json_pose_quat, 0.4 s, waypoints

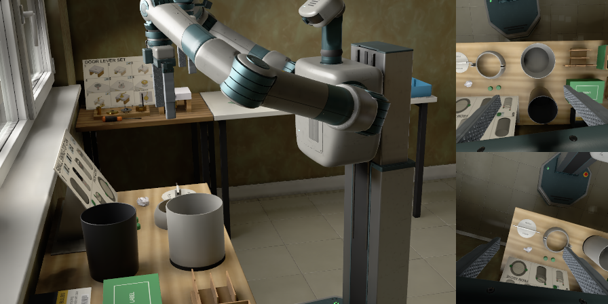R 432 -295 464, 0 0 -100, 0 100 0, 128. L 593 111 432, 0 0 -100, 0 100 0, 128. Base. Camera 880 1616 804, -27 -91 -31, -95 30 -4
{"right": {"position": [0.432, -0.295, 0.464], "rotation": [0.001, 0.000, -1.000, -0.001], "gripper": 0.128}, "left": {"position": [0.593, 0.111, 0.432], "rotation": [0.001, 0.000, -1.000, -0.001], "gripper": 0.128}, "base": [0.000, 0.000, 0.000]}

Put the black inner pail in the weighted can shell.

{"right": {"rotation": [0.000, 0.000, -1.000, -0.001]}, "left": {"position": [0.593, 0.111, 0.433], "rotation": [0.000, 0.000, -1.000, 0.000]}, "base": [0.064, 0.054, -0.100]}
